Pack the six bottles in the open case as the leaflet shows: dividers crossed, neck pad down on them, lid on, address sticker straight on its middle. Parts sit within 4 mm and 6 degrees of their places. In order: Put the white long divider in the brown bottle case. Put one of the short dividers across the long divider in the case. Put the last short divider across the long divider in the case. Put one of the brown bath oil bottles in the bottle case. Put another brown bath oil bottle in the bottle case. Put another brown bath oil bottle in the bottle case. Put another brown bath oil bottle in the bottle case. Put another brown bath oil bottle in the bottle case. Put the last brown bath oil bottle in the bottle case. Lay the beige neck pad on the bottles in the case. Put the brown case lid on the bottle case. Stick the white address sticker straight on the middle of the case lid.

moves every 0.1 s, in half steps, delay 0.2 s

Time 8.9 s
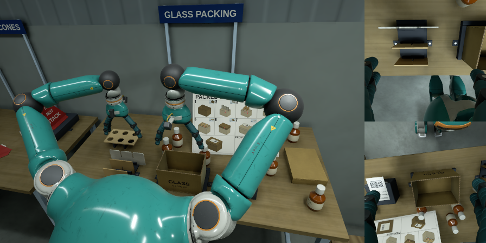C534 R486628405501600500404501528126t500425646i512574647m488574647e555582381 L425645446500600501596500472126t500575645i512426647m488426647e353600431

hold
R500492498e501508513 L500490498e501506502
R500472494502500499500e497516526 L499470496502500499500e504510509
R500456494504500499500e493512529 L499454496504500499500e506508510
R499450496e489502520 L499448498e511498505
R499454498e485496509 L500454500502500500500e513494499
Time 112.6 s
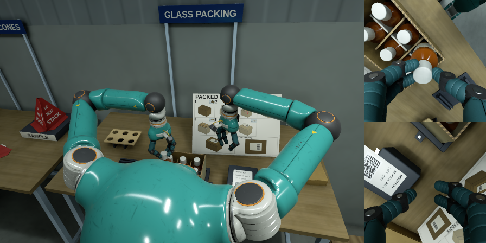C534 R532662439501600503449498586025t500479646i512521647m488520647e589606389 L467661427502600502416502447017t500516645i512484646m488480646e395612449

L498560500
L500546500
L500534500
L499524498
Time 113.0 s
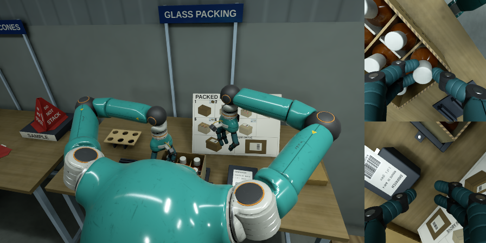C534 R532662439501600503449498586025t500479646i512521647m488520647e589606389 L467674427502600502416502446017t500516645i512484646m488480646e395619450

L500510498
L500502500
hold
hold
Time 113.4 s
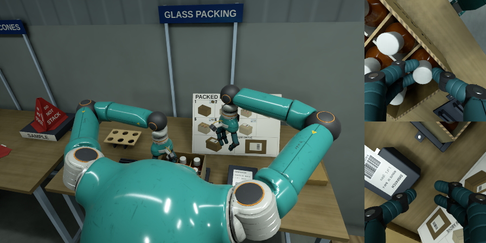C534 R532662439501600503449498586025t500479646i512521647m488520647e589606389 L467678427502600502416502447017t500516644i512484646m488480646e395621450

Lt500489496i500509497m500510497
Lt500501500i500501500m500501500
Lt500502500i500499500m500499500
Lt500502500i500498500m500498500
L499502498
hold
R500500500500492498500t500492500i500507500m500508500 L500488498
R500498500502478499500t500484500i500516500m500516500 L500462500t500502500
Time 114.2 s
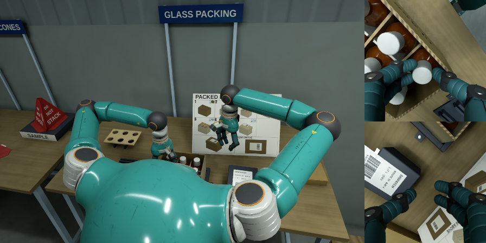C534 R532663439501600503449498586025t500479646i512521647m488520647e589606389 L467678427502600502416502446022t500517644i512481647m488477647e395621450

R498498500503462497500t500477500i500523500m500523500 L496446509502496500500t500511500i500491499m500493499
R500498500505450495500t500474500i500527500m500527500 L486452521500488500500t500519501i500483500m500484500
R500500500506442493500t500475499i500528499m500528499 L475468535500484500500t500525501i500475500m500477500
R500498500506436493500t500472499i500528499m500526499 L464486543500484500500t500527500i500472500m500473500
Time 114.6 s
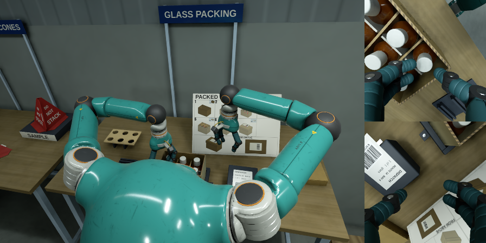C534 R532662439502600506428498569068t500457646i512542647m488542648e589607389 L466668429502600502418502443037t500527645i512474646m488471646e393615449

R500498500507436496500t500479500i500522500m500520500e509498490 L462500544500484502500t500528500i500472500m500473500
R500498500509436496500m500512500 L462504546500486502500t500528500i500476500m500472500
R500498500509436498500t500495500i500507499m500508499 L462506546500486500500t500522500i500477499m500483500
R502500499509434498500t500495499i500502500 L462508546500486500500m500488499
